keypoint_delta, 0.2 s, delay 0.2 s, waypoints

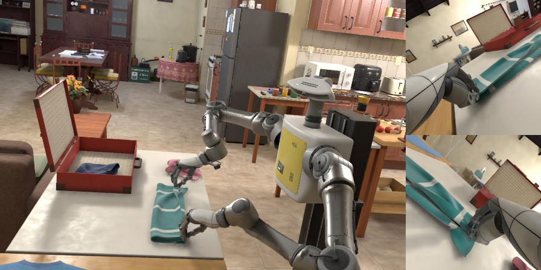R -29 726 1607, -30 95 -2, -93 -30 -23, 0, tips 18 46 132, 25 63 135, 6 63 135, -11 58 131. L 30 726 1195, -35 91 21, 91 39 -14, 0, tips 18 -48 133, 25 -62 136, 6 -56 133, -11 -55 131. Base. Camera 762, 3 29 96, 99 -11 0

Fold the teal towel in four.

R505499500514503503522509505t500508497i499491497m501497498r500501500 L512500502512505495504503497t501489495i498511496m500500500r500499500 B500500500
